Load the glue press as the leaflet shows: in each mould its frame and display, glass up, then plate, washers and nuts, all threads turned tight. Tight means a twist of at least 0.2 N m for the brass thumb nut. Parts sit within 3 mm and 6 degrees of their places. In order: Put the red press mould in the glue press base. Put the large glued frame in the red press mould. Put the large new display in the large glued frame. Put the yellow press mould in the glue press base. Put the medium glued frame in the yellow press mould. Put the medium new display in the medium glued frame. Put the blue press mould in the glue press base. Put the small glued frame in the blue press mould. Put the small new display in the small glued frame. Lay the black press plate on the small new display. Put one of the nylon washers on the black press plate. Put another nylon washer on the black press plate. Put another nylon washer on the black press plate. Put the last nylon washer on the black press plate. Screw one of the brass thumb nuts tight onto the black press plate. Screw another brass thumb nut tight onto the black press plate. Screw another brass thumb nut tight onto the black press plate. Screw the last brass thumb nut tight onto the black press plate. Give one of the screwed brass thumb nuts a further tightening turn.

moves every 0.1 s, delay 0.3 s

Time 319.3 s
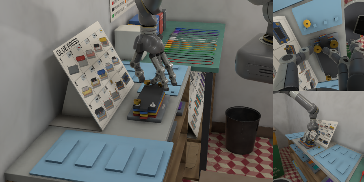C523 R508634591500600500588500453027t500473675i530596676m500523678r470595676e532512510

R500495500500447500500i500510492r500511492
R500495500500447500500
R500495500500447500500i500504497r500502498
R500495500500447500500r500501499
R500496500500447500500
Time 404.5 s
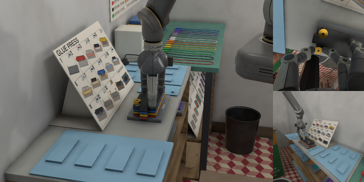C523 R511635546500600500505500600019t500477675i530594676m500520678r470595676e555488505

R502500500500540500500
R504500499500548499500e500517473
R505500498500543499500e501517475
R502500500500532500500e500513482
R502501500500518500500
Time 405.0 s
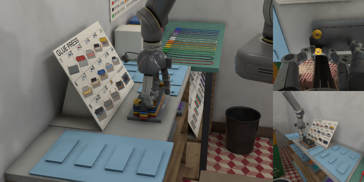C523 R510635547500600500541500591017t500478675i530594676m500519678r470595676e554491500

hold
R503501497
hold
Rt500514495m500477490
R503500497t500505498m500492497
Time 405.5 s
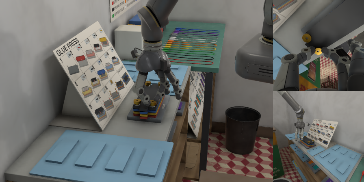C523 R511635547500600501580500560017t500478675i530594676m500519678r470595676e554496491

R503500497499499499500t500499500m500501500
R503501497499492499500t500498500m500502500
R503501498500484500500t500497500m500502500
R502501499500480500500m500501500
R501501499500481500500t500499500
R500500500500489500500t500499500
hold
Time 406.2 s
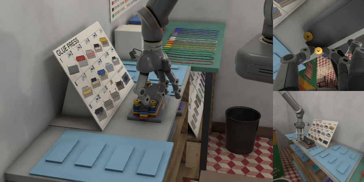C523 R511635546500600500572500569023t500475675i530594676m500522678r470595676e554495493

Rt500501500i500509496m500502500r500508496
Rt500500501i500519490m500503500r500517491
Rt500499501i500523486r500517490
Ri500518487r500516489
R500501500r500514490
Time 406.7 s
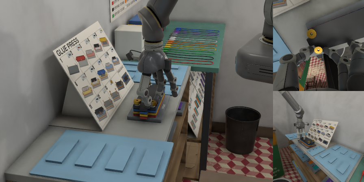C523 R511635546500600500559500581025t500474675i530596676m500523678r470596675e555493496

Rt500499500i500507494
Ri500505496r500506495
Rr500502498
Rr500502498
Rr500505496
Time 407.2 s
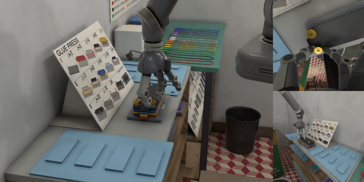C523 R511636546500600500559500581028t500473676i530621660m500525678r470622659e554493496

Rt500505500m500494500r500503497
R501500501500501500500r500502498
R501500501500502500500t500505500
R500500500500503500500t500502500m500497499
R500500500500508500500t500509497i500498502m500486495r500496503
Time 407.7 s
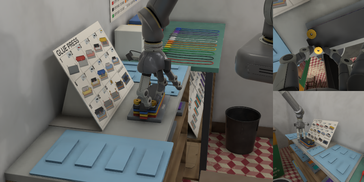C523 R511636546500600500559500581027t500473676i530624657m500524678r470624658e554493496

R500500501500517500500t500516493i500494505m500475488r500493506
R500500500500522500500t500521491i500492507m500469485r500493506
R500500500500524500500t500515494i500492506m500478490r500492506
R500499500500519500500t500516494i500492506m500476490r500492506
R500500500500509500500t500518493i500492506m500473488r500492506
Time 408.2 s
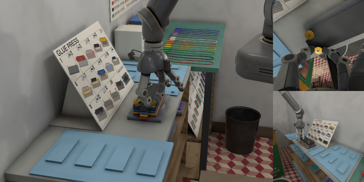C523 R511636546500600500571500571020t500476676i530622659m500520678r470621660e554494494

Rt500519492i500492505m500470486r500492505
Ri500492505r500492505
Rr500492505
R501499498t500510497i500501500m500485494r500499501
R501498498t500499500i500504498m500499500r500504497
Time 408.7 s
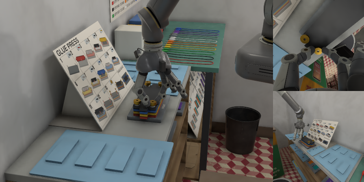C523 R511636547500600500587500550018t500477675i530610669m500519678r470609669e554497490

R501497499t500498500m500501500
R501496499t500497500m500502500
R501494499t500497500m500503500r500502499
R501491500t500495500i500504497m500506500r500506497
R501489504t500497500i500505496r500510493
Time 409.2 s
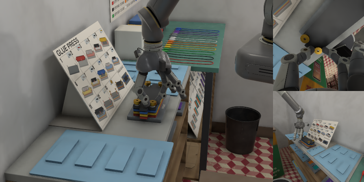C523 R511635547500600500587500550022t500475676i530609669m500521678r470607670e554497490

R502489511500499500500t500498500i500505496r500511492
R504491517500494500500i500512490r500505496
R505495519500486500500i500513490r500505496
R505497521500477499500i500511491r500505496
R506498525500468499500i500508493r500505495e494488530
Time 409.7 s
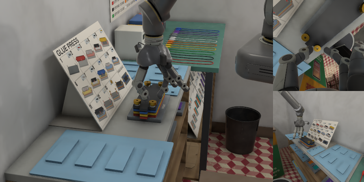C523 R512630549500600500586500551032t500471676i530611668m500527678r470616665e557494492

R506498528500461500500e495486536
R507498529500457500500r500504496e497484540
R507498529500455500500e499485540
R507498529500455500500e500488539
R507498528500457500500
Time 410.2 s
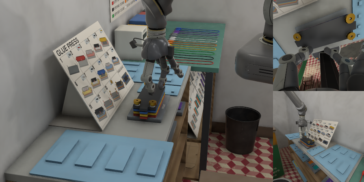C523 R515629562500600500550500586033t500471676i530624658m500527678r470620661e554487507

R506499528500461500500
R506499525500468500500
R505499521500476500500
R504500518500486500500r500505496
R505502518500495500500
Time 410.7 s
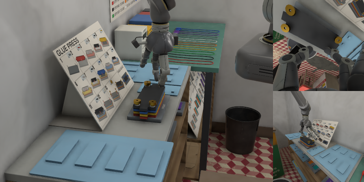C523 R519628578500600500469500595033t500471676i530624657m500527678r470621660e555480529

R504502515
Rr500501499
hold
R500500499
hold
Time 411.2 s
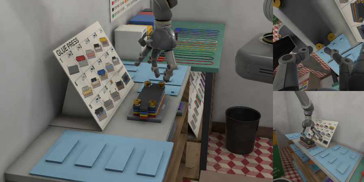C523 R521628588500600500446500584033t500471676i530624657m500527678r470625657e554480539

R500505500
R499513500
R499517500
R500516500501500500500
R500510500
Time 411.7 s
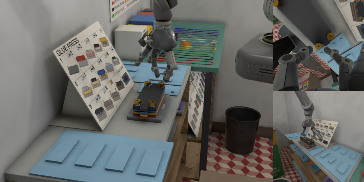C523 R521629588500600500447500585033t500471676i530624657m500527678r470625657e554480539

R501504499
hold
hold
hold
R500499501500501500500t500508500m500491500
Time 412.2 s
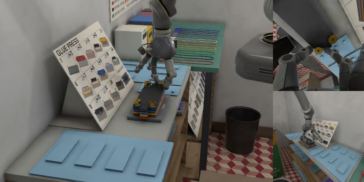C523 R521636588500600501447500585033t500471676i530624657m500527678r470625657e549484541

R500499502500502500500t500503500m500495499r500499501
R500499501500502500500t500509497i500496503m500486495r500496503
R500500500500505500500t500501500i500500499m500495500r500499500
R500500500500515500500t500507498i500499501m500491498r500499501e495504491
R500499500500527500500t500514496i500495504m500481493r500495504
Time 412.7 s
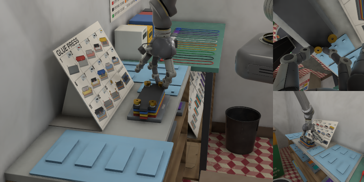C523 R521636588500600501449500586023t500475676i530624657m500522678r470625657e549484541

R500500499500540500500t500521492i500493506m500471486r500492506
R499500500500548500500i500492506r500492506
R499500500500543500500t500520492i500492506m500470486r500492506
R499500500500533501500i500492505r500492505
R499500500500518501500i500492505r500492505e496506489
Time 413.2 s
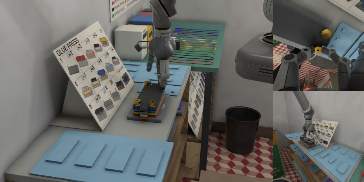C523 R521636588500600500497500600018t500477675i530618663m500519677r470617663e546486536

Ri500492505r500492505
Ri500492505r500492505
Ri500492505r500492505
R499499501500501500500i500491504r500491504
R499500501500512500500
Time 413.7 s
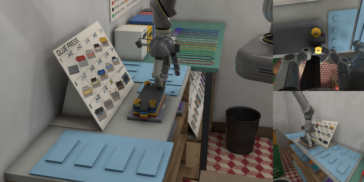C523 R521636588500600500538500592017t500478675i530606670m500519677r470605671e543490528

R499500501500525500500i500495502r500496502
R499499501500538500500
R499500501500546500500
R499500501500542500500
R499500501500531500500
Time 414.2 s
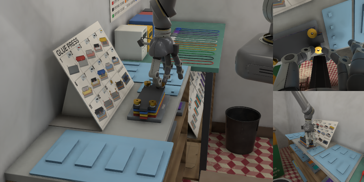C523 R521636588500600500562500578017t500478675i530595676m500519677r470595676e542492526

R499500501500517500500
hold
hold
R499500501500512501500
R499500501500526501500
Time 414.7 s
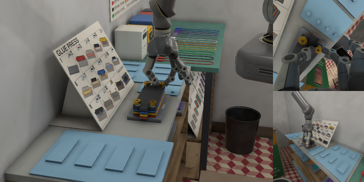C523 R521636588501600500595499531017t500478675i530595676m500519677r470595676e538499517

R499500501501539500500e492520481
R499500502500547500500
R499500502500541500500
R500500502500531500500
R500499502500517500500
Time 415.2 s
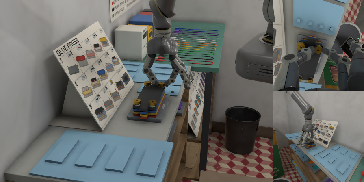C523 R521636588500600500599500484017t500478675i530595676m500519677r470595676e536504512

R500500502500505500500
R500500502
hold
R500500502501501500500
R500500502501512500500
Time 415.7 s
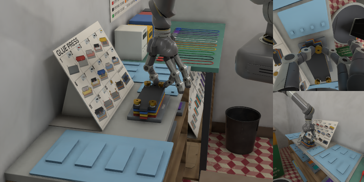C523 R521636588500600500585500447017t500478675i530595676m500519677r470595676e533511507

R500499502500525500500
R500500502500539500500
R500500501500547500500
R500500501501542501500
R501500502501531500500
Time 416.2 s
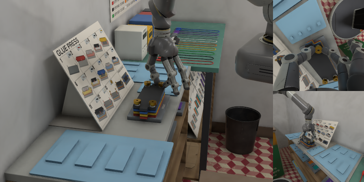C523 R521636588501600500566500425017t500478675i530595676m500519677r470595676e533514505

R501500501500517500500
Rm500469485
hold
hold
R501499501t500510497m500483494
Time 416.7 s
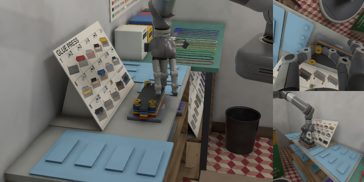C523 R521636588500600500514500401017t500478675i530595676m500519677r470595676e531523499

R501499501500498500500t500501500m500499500
R500499501500487500500t500499500m500501500
R500500501500474500500t500497500m500502500e502491505
R501501501500461500500t500496499m500502499
R501500500501452500500
R500499500500449500500t500498500
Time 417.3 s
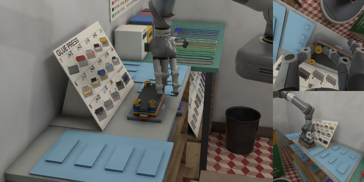C523 R521635588500600500523500403021t500477676i530595676m500521678r470595676e531522500

R500500500500448500500t500500501
R500500500500447500500i500511494m500501500r500511494
R500500500500446500500t500499500i500518490r500517491
R500499500500445500500t500499500i500517491m500501501r500516491
R500499500500445500500i500515490r500515490
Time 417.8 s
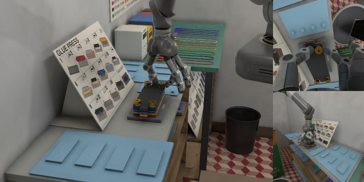C523 R521636588500600500591500458026t500473675i530595676m500523677r470595676e534509508

R500500500500445500500i500511492m500501500r500512491
R500500500500446500500i500509493r500510492
R500499500500446500500i500507495r500506495e510483521
R500499500500445500500r500504497
R501500500500446499500i500502498
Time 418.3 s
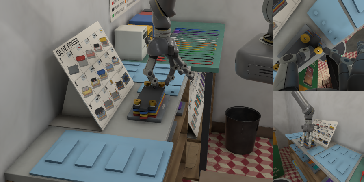C523 R521636588500600500580500560028t500473676i530617663m500525678r470618663e540496522

R501500500500446500500
R500500500500446500500r500501499
R500499500500446500500r500502498
R500499500500446500500
R500500500500446499500
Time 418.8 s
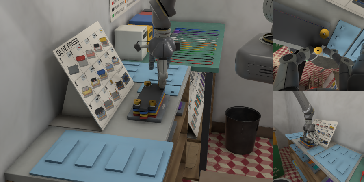C523 R521636588500600500486500599029t500473676i530624658m500525678r470623658e546486535

R501500500500454499500e507496516
R500500500500466500500
R500500500499480500500r500503497
Rm500501501
R500500500500500500500
